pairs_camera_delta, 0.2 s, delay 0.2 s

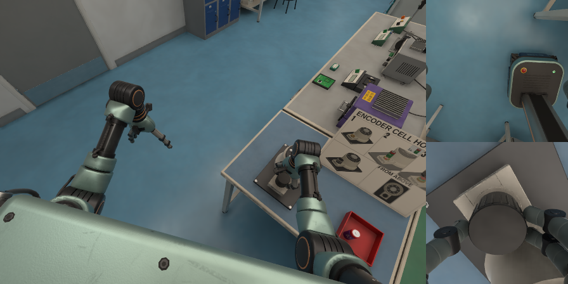R 309 160 829, 0 56 83, -32 -79 53, 50, tips 0 -35 145, 12 33 146, -12 33 146. L -238 -2 727, 0 55 83, 97 20 -14, 126, tips 0 75 145, 12 -74 147, -12 -74 147. Base. Camera 1664, 0 -55 -83

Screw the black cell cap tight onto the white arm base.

R: position x=+0 y=+0 z=+0 rotation rx=-0.1 ry=-29.5 rz=-44.4 grip=+4 thumb thumb_x=+0 thumb_y=-1 thumb_z=+0 index index_x=+0 index_y=+3 index_z=+0 middle middle_x=+0 middle_y=+2 middle_z=+0 | L: position x=+0 y=+0 z=+0 rotation rx=+0.1 ry=+0.0 rz=+0.0 | base forward=+0 left=+0 turn_left=+0.0
